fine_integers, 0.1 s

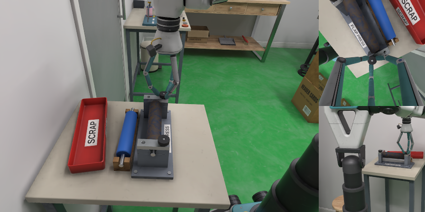R 464 -235 111, 0 0 -100, 36 -93 0, 21, tips 0 -16 198, 14 11 199, -16 7 198. Camera 569 295 468, -14 -79 -60, -99 14 3
46425,-23499,11067,-30880,-5750,-1,2135,0,-1610,19821,1431,1067,19854,-1587,681,19845

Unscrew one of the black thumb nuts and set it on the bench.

46474,-23683,11141,-27774,-14798,-65,3287,0,1463,18481,-2269,-1533,17754,2398,-1200,17861
